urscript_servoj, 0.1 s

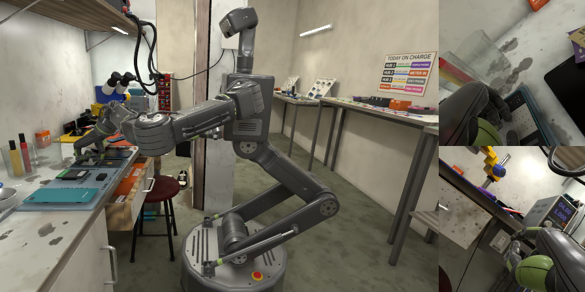R joints -64 40 27 109 23 26 23, 282 -448 637, 71 5 -70, 70 5 71, 0, tips 33 78 95, 29 110 121, 6 40 64, -10 38 59, -22 38 54. L joints 72 39 -78 98 43 -73 64, 567 150 727, 2 -1 -100, -100 -3 -2, 4, tips 17 -33 104, 18 -60 105, 6 -43 74, -10 -40 66, -21 -39 60. Torso joints 227. Base. Camera 168 978 1071, -7 -95 -30, -100 6 5
servoj([-1.1137, 0.7039, 0.4643, 1.9040, 0.4070, 0.4615, 0.4038]) # right
rq_move(255) # right
set_thumb([0.033, 0.078, 0.095]) # right
set_index([0.029, 0.110, 0.121]) # right
set_middle([0.006, 0.040, 0.064]) # right
set_ring([-0.010, 0.038, 0.059]) # right
set_little([-0.022, 0.038, 0.054]) # right
servoj([1.2634, 0.6768, -1.3700, 1.7153, 0.7502, -1.2769, 1.1221]) # left
rq_move(245) # left
set_thumb([0.017, -0.033, 0.104]) # left
set_index([0.018, -0.060, 0.105]) # left
set_middle([0.006, -0.043, 0.074]) # left
set_ring([-0.010, -0.040, 0.066]) # left
set_little([-0.021, -0.039, 0.060]) # left
set_torso([0.227])
set_base([0.000, 0.000, 0.0000])

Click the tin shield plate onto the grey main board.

servoj([-1.1124, 0.7055, 0.4648, 1.9059, 0.4079, 0.4563, 0.4039]) # right
set_index([0.029, 0.110, 0.122]) # right
set_middle([0.005, 0.040, 0.065]) # right
set_ring([-0.010, 0.038, 0.058]) # right
servoj([1.2468, 0.6713, -1.3828, 1.6997, 0.7440, -1.2656, 1.1216]) # left
rq_move(230) # left
set_thumb([0.018, -0.030, 0.108]) # left
set_index([0.017, -0.066, 0.109]) # left
set_ring([-0.010, -0.040, 0.067]) # left
set_base([0.000, 0.000, -0.0003])
